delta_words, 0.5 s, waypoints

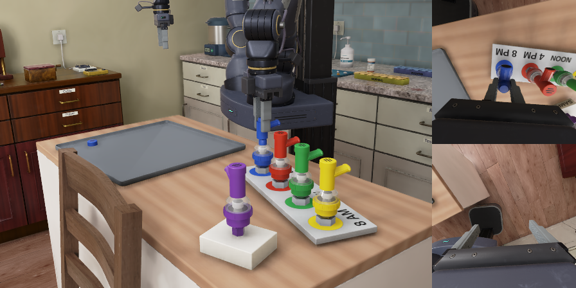R -216 184 1922, 0 100 0, -25 0 97, 110. L 98 290 1054, 0 100 0, 34 0 -94, 25. Base. Camera 421, -1 30 95, 100 3 0

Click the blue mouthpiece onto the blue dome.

R away 1 L down 23 tipaway 0 close 10 B500500500
